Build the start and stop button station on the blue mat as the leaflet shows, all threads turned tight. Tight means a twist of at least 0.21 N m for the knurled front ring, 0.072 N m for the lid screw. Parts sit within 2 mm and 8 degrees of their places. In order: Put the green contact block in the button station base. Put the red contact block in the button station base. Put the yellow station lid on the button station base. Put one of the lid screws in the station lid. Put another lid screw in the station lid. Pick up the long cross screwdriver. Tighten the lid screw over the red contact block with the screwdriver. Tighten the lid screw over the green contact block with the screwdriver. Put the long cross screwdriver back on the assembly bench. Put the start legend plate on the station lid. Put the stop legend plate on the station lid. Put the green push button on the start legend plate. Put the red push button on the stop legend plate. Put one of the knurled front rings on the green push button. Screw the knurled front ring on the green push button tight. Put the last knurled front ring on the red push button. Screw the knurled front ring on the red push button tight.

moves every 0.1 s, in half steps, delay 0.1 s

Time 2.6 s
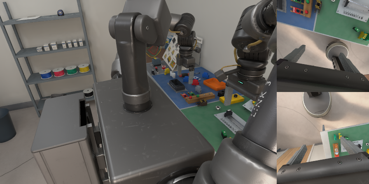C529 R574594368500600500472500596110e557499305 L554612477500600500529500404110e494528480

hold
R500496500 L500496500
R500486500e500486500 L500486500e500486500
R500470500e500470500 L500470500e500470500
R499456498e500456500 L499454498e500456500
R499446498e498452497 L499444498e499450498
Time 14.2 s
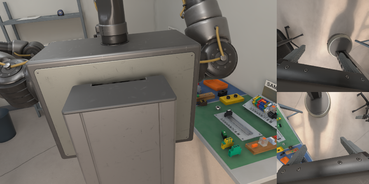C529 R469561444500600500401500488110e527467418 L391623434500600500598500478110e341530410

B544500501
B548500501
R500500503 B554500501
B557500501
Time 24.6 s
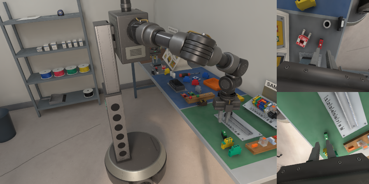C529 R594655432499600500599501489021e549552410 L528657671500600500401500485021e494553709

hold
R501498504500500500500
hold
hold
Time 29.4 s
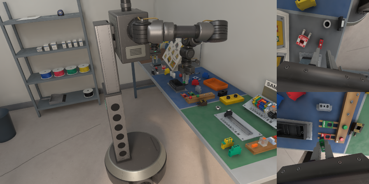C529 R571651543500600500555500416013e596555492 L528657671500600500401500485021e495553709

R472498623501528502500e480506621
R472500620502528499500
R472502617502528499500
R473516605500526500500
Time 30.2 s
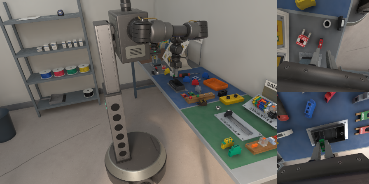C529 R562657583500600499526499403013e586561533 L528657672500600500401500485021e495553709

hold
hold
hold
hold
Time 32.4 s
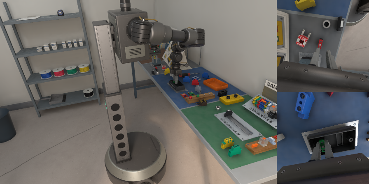C529 R562671583500600500526500403013e583572534 L528657671500600500401500485021e495553709

R500508500
R500502500
R500498500e501494502
Re501490504
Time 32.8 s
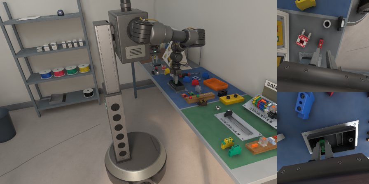C529 R562671583499600500526500403013e584572534 L528657672500600500401500485021e495553709

hold
hold
hold
hold
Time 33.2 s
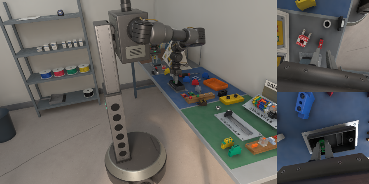C529 R562671583500600500526500403013e584571535 L528657672500600500401500485021e494553709

R500496500500502500510
R500496500500500500507
hold
hold
R499494498 L502502499
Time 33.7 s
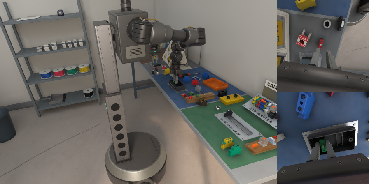C529 R562670583500600500526500403020e584571535 L528657672500600500401500485021e494553709

R499466498 L509510496
R506432495500502500540 L518516494
R526420478500502500540 L515514494
R549430459500500500540 L509504496
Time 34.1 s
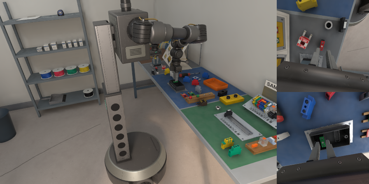C529 R563661583500600501525501403020e585566534 L531659671500600500401500485021e497554708

R574458435498500501540
R592482419498500501540
R601498411500500500537
R602500412
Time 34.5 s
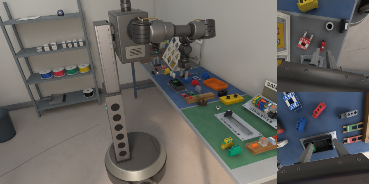C529 R578654570499600500525500403072e592558520 L531659671500600500401500485021e498554708

R600500413500500500500
R600500413
R602500412e509484424
R600500413e505480436
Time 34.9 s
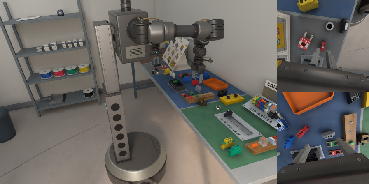C529 R598654552499600500526501403088e596555501 L531659671500600500401500485021e498554708

R603500414e503486443
R600500413
R599502412
R600500413
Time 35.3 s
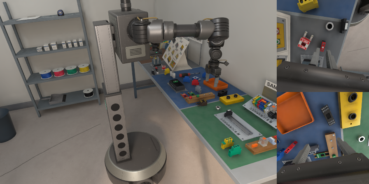C529 R618654535499600500526501403088e596553489 L531659671500600500401500485021e498554708

R601500415499500498500
R598502417
R579518432
R558530450
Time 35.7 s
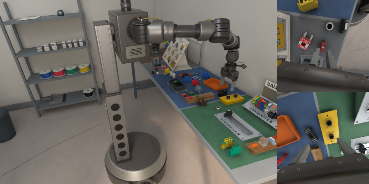C529 R638654519499600500526500403088e596553485 L531659671500600500401500485021e498554708

R531526475
R512512489
hold
hold
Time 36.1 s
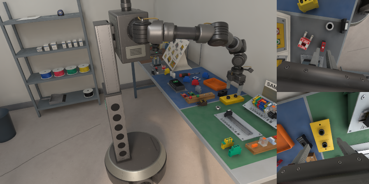C529 R643659514499600500526500403088e596558488 L531659671500600500401500485021e498554708

hold
L498524501
L500546503500502500500
L497560502e501548494
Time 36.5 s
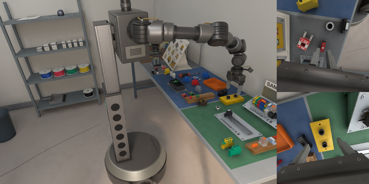C529 R643659513500600500526500403088e596558488 L531662671500600500401500485021e498555708

L500556500
L500542500
L500526500
hold
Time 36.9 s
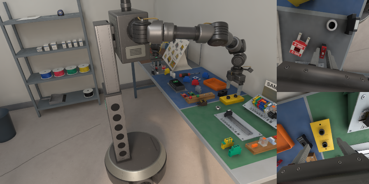C529 R643658514500600500526500403088e596558488 L531672671500600500401500486021e499563706

L500504500
hold
L500500500
hold
L499498498500500500479
hold
L500500500
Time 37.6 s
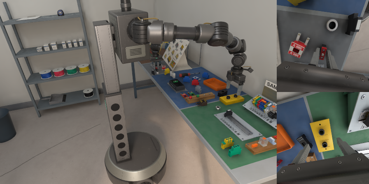C529 R643659514500600500526500403088e596558488 L531673671500600500401500485021e499564706

hold
hold
hold
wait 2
L500466500
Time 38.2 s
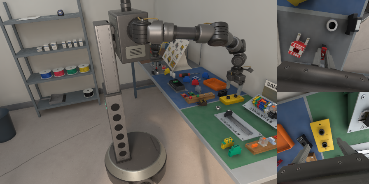C529 R643659514500600500526500403088e596558488 L531673671500600500401500485013e499564706

L500432500
L504410495
L503412483500504500500
L516428454500518500500
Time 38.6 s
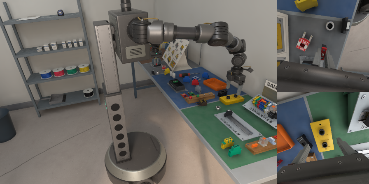C529 R643659514500600500526500403088e596558488 L531660670500600500401500485013e496558708

L527448423501534502500e578472475
L537472395501544502500e614488453
L539488384501548502500e627498436
R502500499 L540500379500550500500e626508424
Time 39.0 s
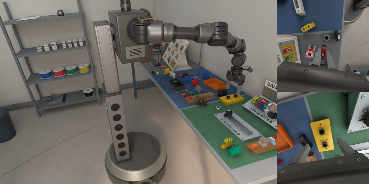C529 R643659514500600500526500403088e596558487 L537651655500600500400500509013e509553704

L541500380500550500500e621508415
L539500381498548501500e611508405
L539500381498548501500e602506399
L541500380499550498500e593504394
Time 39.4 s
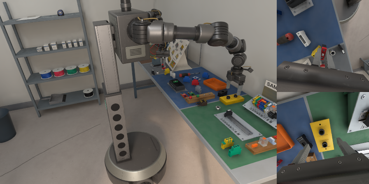C529 R643658514500600500526500403088e596558488 L544651631500600500409499541013e533554687

L541500380499550498500e582504389
L541498380500548500500
L540500379500548500500
L539500381500548500500
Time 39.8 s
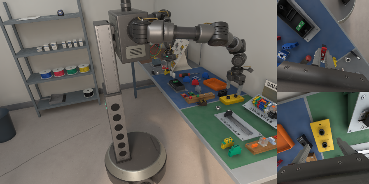C529 R643659514500600500526500403088e596558488 L553651607500600501428499569013e550555664

L541500380499550498500
L541498380499550498500
L539502384499548498500e527496385
L535516399500542500500e518504397
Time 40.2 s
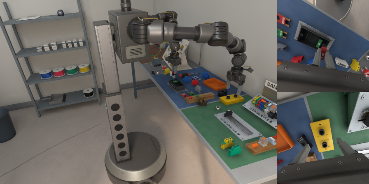C529 R643659514500600500526500403088e596558488 L561651584500600500455500589013e560556641

L529532419500534500500e510514413
L516548451500520500500e501536444
L507552480499508498500e497540475
L500538497e496528495
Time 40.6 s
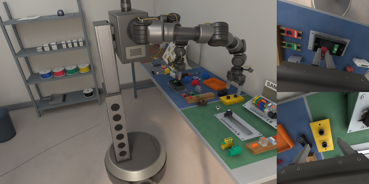C529 R643658513500600500526500403088e596558487 L565658569500600501474499597013e562559623

hold
hold
hold
L500500500
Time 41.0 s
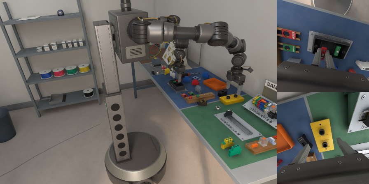C529 R643659514500600500526500403088e596558488 L566661569500600500474500597013e562562622

L498510501
L498526501
L498538501
L497540500
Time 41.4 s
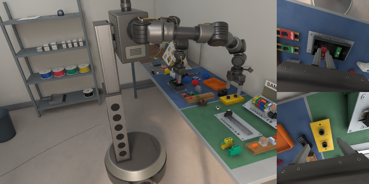C529 R643659514500600500526500403088e596558488 L565664570500600500474500597013e561564622

L500534500
L500526500
L500516500
hold
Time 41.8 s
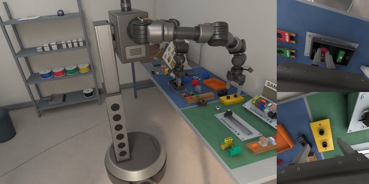C529 R643658514500600500526500403088e596558488 L565670569500600500474500597013e561569621

hold
hold
hold
L500510500
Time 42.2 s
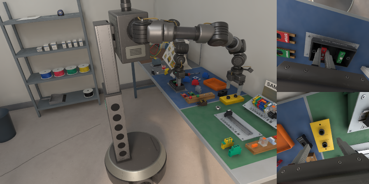C529 R643659514500600500526500403088e596558488 L565671569500600500474500597013e560570621

L500516500
L500524500
L500530500
hold
